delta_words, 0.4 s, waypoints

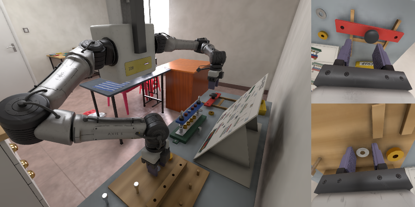R -14 452 368, 0 100 0, 58 0 81, 38. L 350 349 878, 0 100 0, 61 0 79, 50. Base. Camera 472, -2 47 88, 100 4 0

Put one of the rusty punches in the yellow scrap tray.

R near 1 L left 120 up 30 near 107 tipaway 0 close 27 B500500500
